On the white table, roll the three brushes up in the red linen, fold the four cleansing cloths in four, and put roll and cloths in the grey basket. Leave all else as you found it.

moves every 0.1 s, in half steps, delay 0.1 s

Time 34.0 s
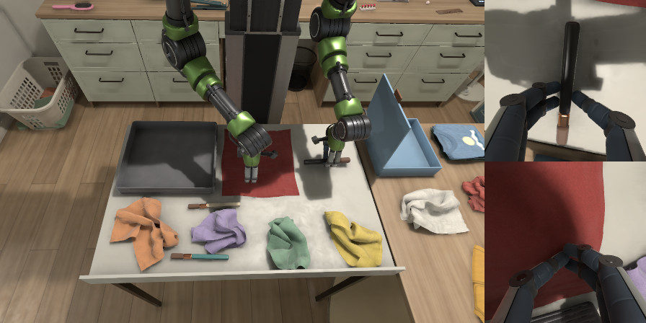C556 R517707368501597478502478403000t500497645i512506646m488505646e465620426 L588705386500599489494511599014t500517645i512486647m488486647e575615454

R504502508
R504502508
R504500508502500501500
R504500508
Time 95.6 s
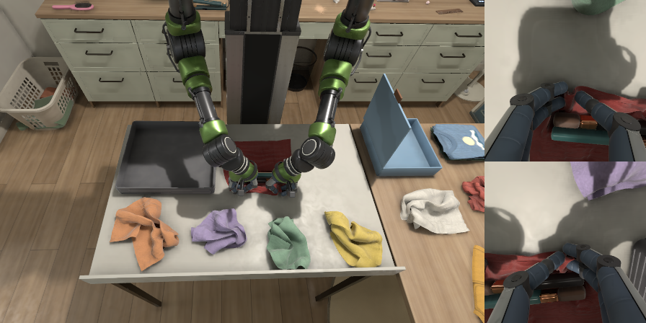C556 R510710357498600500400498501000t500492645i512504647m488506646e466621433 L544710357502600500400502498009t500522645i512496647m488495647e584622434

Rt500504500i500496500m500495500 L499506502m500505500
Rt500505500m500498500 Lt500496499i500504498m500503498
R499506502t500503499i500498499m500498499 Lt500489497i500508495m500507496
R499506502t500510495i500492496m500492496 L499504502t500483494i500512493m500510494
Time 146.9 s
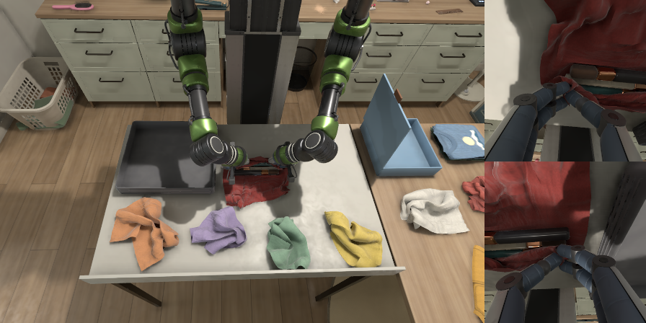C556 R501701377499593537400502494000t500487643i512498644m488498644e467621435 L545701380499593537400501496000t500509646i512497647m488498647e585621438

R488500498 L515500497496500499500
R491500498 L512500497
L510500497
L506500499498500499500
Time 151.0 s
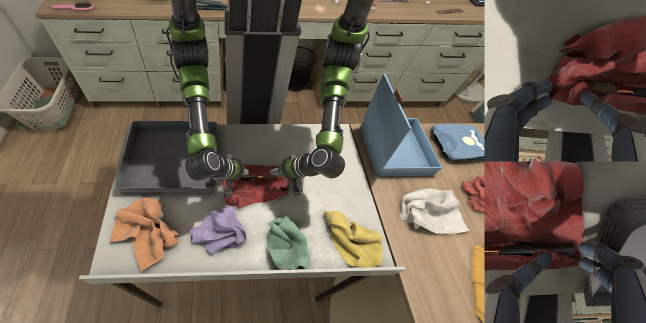C556 R499705368498592540400501494036t500473645i512526647m488526647e470622424 L549705370499592540400501495038t500529646i512474647m488474646e582622427

R500488490493500499500 L503490490490502500500t500498500
R499488494490500500500 L501490496490500500500
R500490500490500500500 L500490497490500500500
L500494500
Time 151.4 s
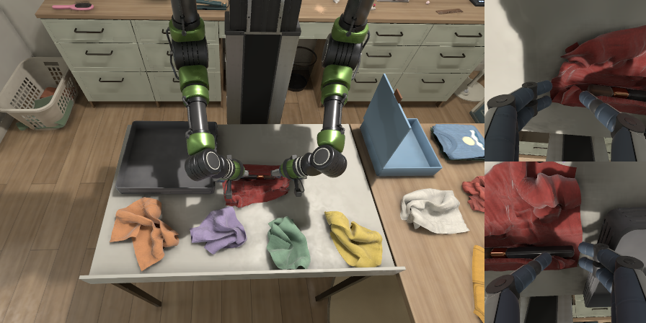C556 R499703366499593536400501493036t500473645i512526647m488526647e469622426 L549703368499593536400501496036t500528645i512474647m488474646e582622429

R500498500
hold
hold
hold
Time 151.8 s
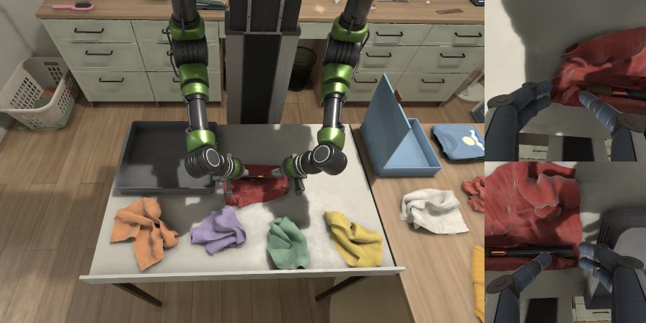C556 R499703366499594534400501494036t500473645i512526647m488526647e469622426 L549703368499594534400500496036t500527645i512474647m488474646e582622430

R501492498494500501500 L500494500494500501500
R504486495487500500500 L498486499488500498500
R507476485477500500500 L498478493480500499500
R509472476470500499500 L494474488476500499500
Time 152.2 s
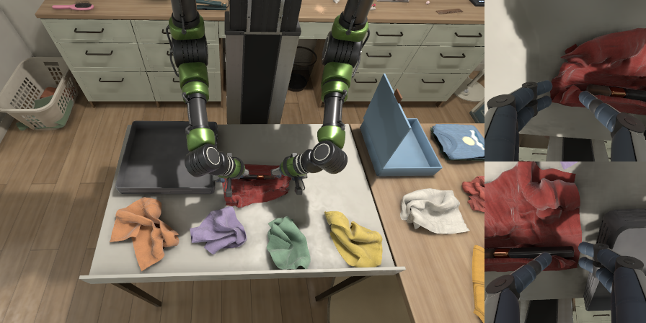C556 R500701365499596529400501494036t500473645i512526647m488526647e469622429 L549701367499595530400501496036t500527645i512474647m488474646e583622432

R512474466467500499500 L492476481472500500500
R513480462469500501500 L490478477470498499500
R514486457473500499500 L486484473470496499500
R515490456476500499500 L482486471473494499500
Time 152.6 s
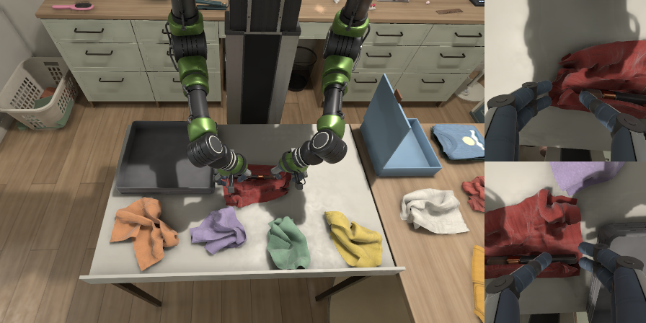C556 R502698358499599512400500494036t500473645i512526647m488526647e468622432 L547698363500599514400500495036t500527645i512474647m488474646e585621438

R514494457480500499500 L480492471477492500500
R511496460483500499500 L480494474481490498500
R509496469487500500500 L482496481486490499500
R506498477 L486496486
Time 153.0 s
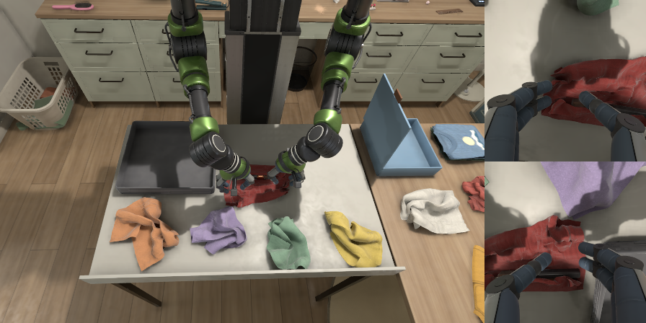C556 R504697351500600502400500494036t500473645i512526647m488526647e468622431 L544697358500600503400500490036t500527645i512474647m488474646e586621439

R504498488496500499500 L492498494494496501500
hold
L500500500
hold
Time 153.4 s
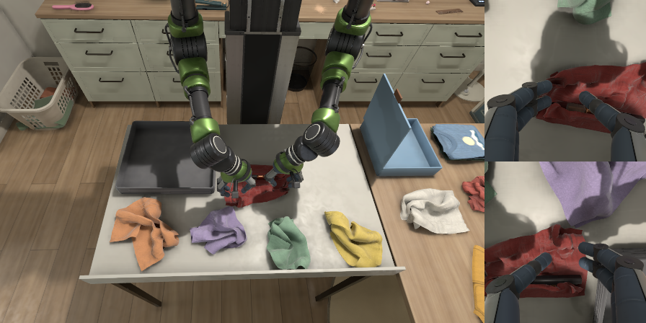C556 R504697349500600500400500494036t500473645i512526647m488526647e468622430 L543697357500600500401500488036t500527645i512474647m488474646e586621439

hold
R501500508t500492500i500508500m500509500 L498500499t500498500i500502500m500501500
R502500514500502497500t500483500i500517500m500517500 L497502495498498499500t500493498i500505499m500504499
R504500524499504494500t500476500i500524500m500524500 L493504489500496497500t500498499i500502499m500501500
R506500531499504492500t500473500i500527500m500527500 L493506487498496496500t500493498i500506498m500505499
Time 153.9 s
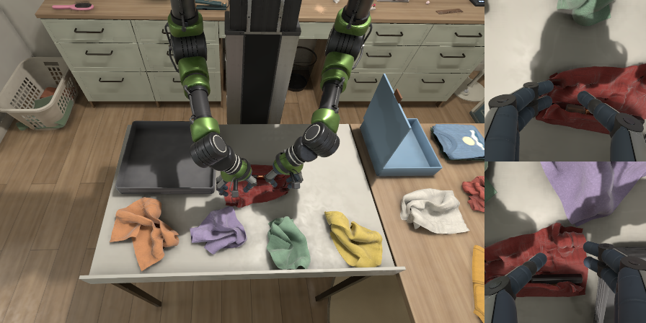C556 R504697350501600500400501494057t500462646i512536647m488536647e468622431 L543697357500600500401500488030t500524645i512477646m488476646e586621439

R508500535499504492500t500480500i500520500m500521500 L491508485501496496500t500500501i500501500m500500501
R507500536499504492500m500512499 L492510484501496496500t500496500i500503500m500503500
R507500536499504492500 L492510484499496494500t500503502i500498502m500499501
R506502538501502493500 L492512484i500498501
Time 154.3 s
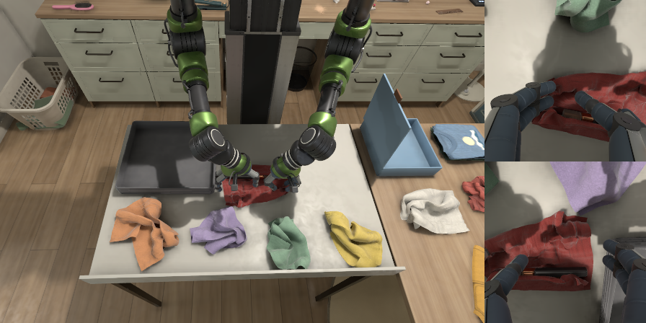C556 R506697356505600500400505496103t500439646i512559647m488559647e467621436 L542698354503600500401503486025t500521645i512479646m488478646e586621436

R504502537501502493500 L493514487498496496500t500503501
R504504537501500493500 L494514488498498496500
R504506537501500493500 L495516491499498494500
R504510537501500493500 L495518493499498494500
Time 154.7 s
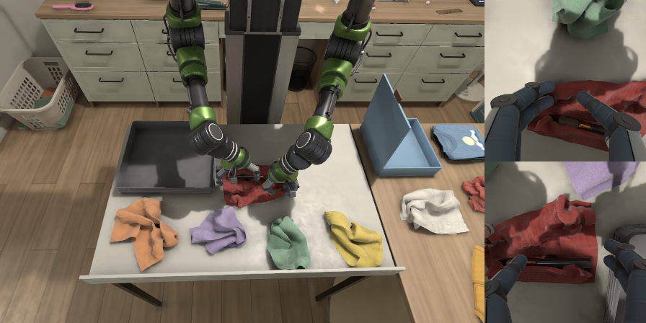C556 R506698361509600500400509497104t500439646i512560647m488560646e465620441 L541701351505600500401505484030t500524646i512477647m488477647e585622433

R503514535501500493500 L495520496499498494500
R502518530499500494500 L497520498499500494500
R501524524 L498520499499500494500
R500528516500500497500 L497520500501500496500
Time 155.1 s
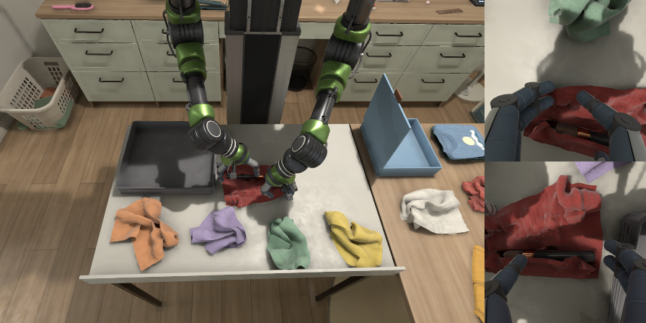C556 R507700367513599500401513497104t500439646i512560647m488560646e465619445 L540704350509600500402509483030t500524646i512477647m488477647e584622430

R501530508 L499520502501500496500
R500530503 L499518502501500496500
R502524501 L500514500
R502518501 L500510500500500497500
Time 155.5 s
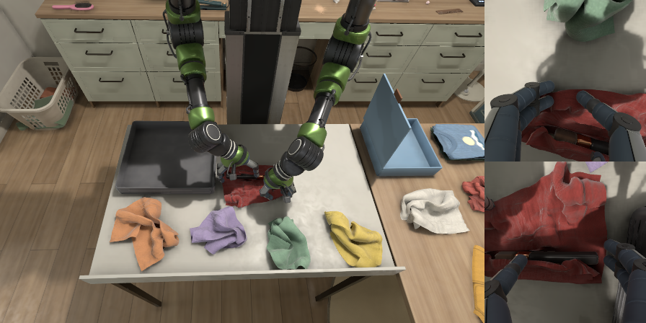C556 R507705368514599500401514497104t500439646i512560647m488560646e465619445 L540708350512599500402511483030t500524646i512477647m488477647e583622428

hold
hold
hold
R499500502
hold
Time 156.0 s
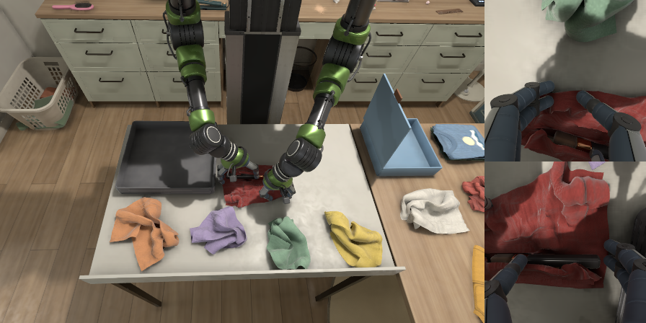C556 R507707368514599500401514497104t500439646i512560647m488560646e465619444 L540708350512599500402512483030t500524646i512477647m488477647e583622428

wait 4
R503496502
R506496502 L499500502
R510496503 L499502502
R513498503
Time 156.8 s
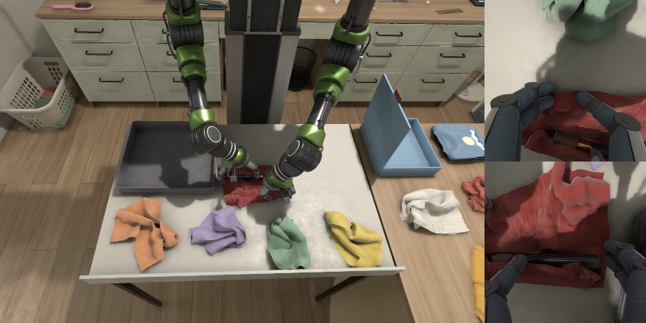C556 R508706368514599500401514497104t500439646i512560647m488560646e465619444 L540709350512599500402512483030t500524646i512477647m488477647e583622428

R516498502
R517500501 L500502500
R517500501
R517500501 L502502501
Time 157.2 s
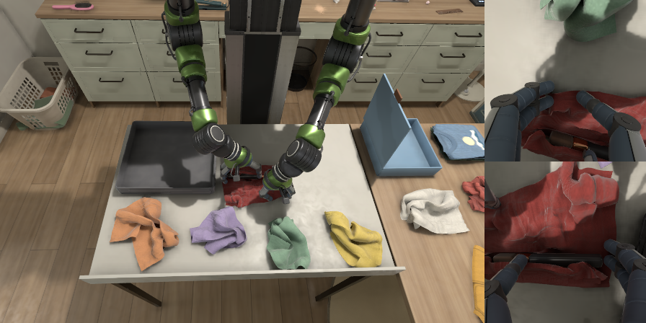C556 R510706368514599500401514497104t500439646i512560647m488560646e463619444 L540709350512599500402512483029t500524646i512477647m488477647e583622427

R516498502
R514498501 L500504503
R512498502
R510500500
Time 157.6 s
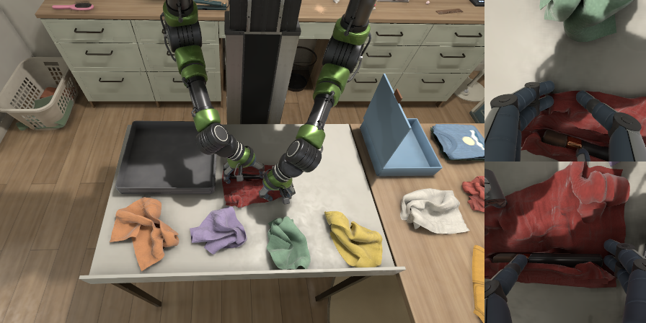C556 R513706368514599500401514497104t500439646i512560647m488560646e462619443 L539709350512599500402512483029t500523645i512477647m488477647e583622427

Lt500501500
hold
Lt500502500
hold
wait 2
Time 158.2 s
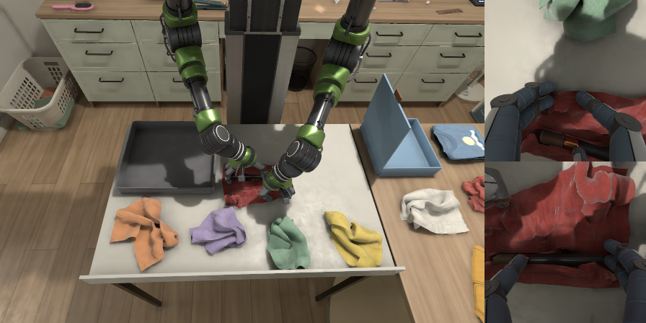C556 R513706368514599500401514497104t500439646i512560647m488560646e462619442 L539709350512599500402512483029t500524645i512477647m488477647e583622427

Lt500502501
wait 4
L501502498
L502502494t500503501
L503502490
L505502484
L506502479
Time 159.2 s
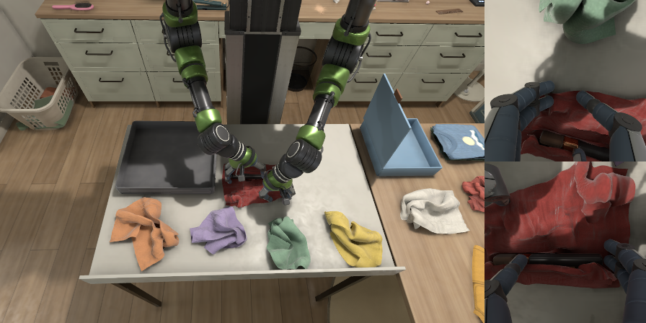C556 R513706368514599500401514497104t500439646i512560647m488560646e462619442 L540709349512599500402512483030t500524645i512477647m488477647e583622426

L507502475t500502501
L506500474
L506500474
L506502474
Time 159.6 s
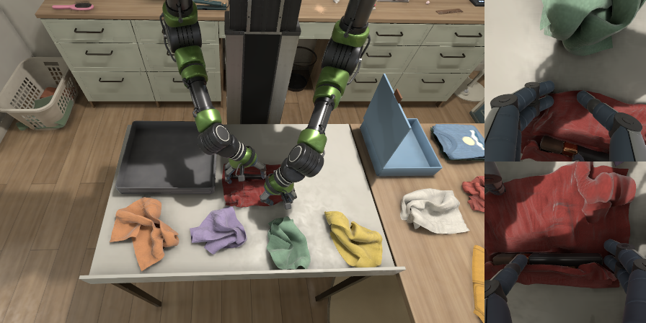C556 R513706368514599500401514497104t500439646i512560647m488560646e462619442 L540709346512599500402512483030t500525646i512477647m488477647e582623424

L506502474
L506502477
L505500478t500501501
L505500481
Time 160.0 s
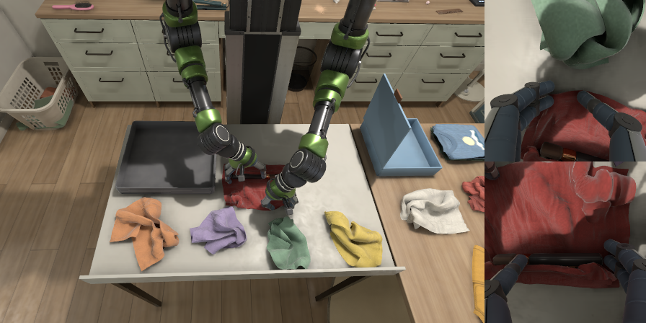C556 R513706368514599500401514497104t500439646i512560647m488560646e462619442 L541709341512599500402512483031t500525646i512477647m488477647e580623420

L505502484
L503502490
Lt500501500
Lt500500499
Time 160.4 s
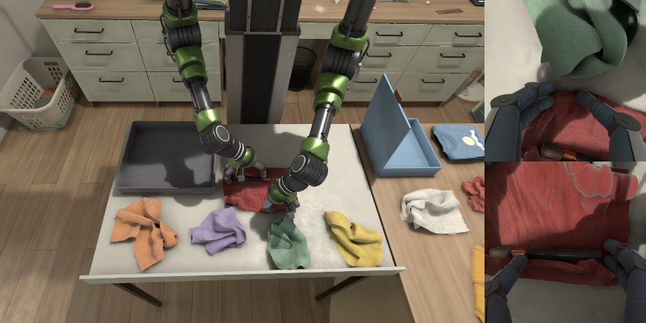C556 R513706368514599500401514497104t500439646i512560647m488560646e462619442 L542709339512599500402512483030t500525646i512477647m488477647e579622418

hold
hold
hold
R500490503t500503499i500497499m500495500 L502498501500500500500t500502500i500498500m500498500
R499482502500498503500t500511499i500489499m500487500 L503494502500498503500
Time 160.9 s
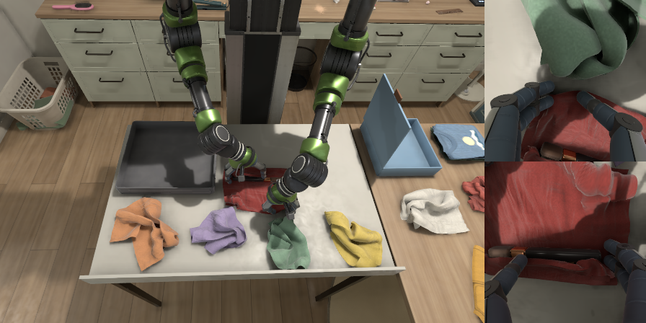C556 R513706368514599500401514497103t500439646i512559647m488560646e462619442 L542709338512599500402512483031t500525645i512477647m488477647e579622418

R497470500501498506500t500511500i500489500 L505490504499498504500t500502501
R495464496499500507500t500513500i500488500m500487500 L505486504501496506500
R490466487499502507500t500513500i500487500m500487500 L505488507501496506500t500499500
R485472478501504508500t500512500i500488500m500488500 L506492505501494506500t500499500
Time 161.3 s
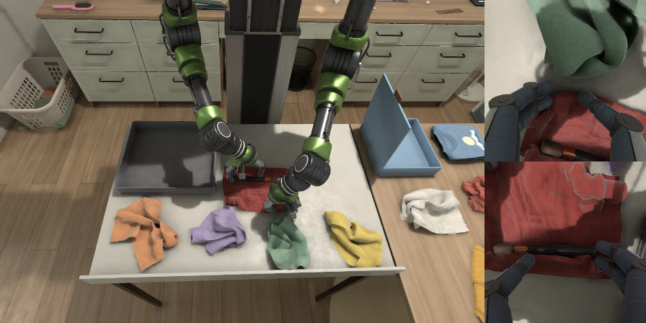C556 R513702368511599500401511497077t500452645i512547647m488546646e462619443 L542708339510600501402510482034t500527646i512475647m488475647e580623419

R482482468501506508500t500512500i500488500m500488500 L506494505498494506500
R481486462499506507500t500512500i500488500m500488500 L506496505498494506500
R481490459501508506500t500512500i500488500m500488500 L508496506499494504500
R481492459501508506500i500492500m500493500 L507496508499492504500
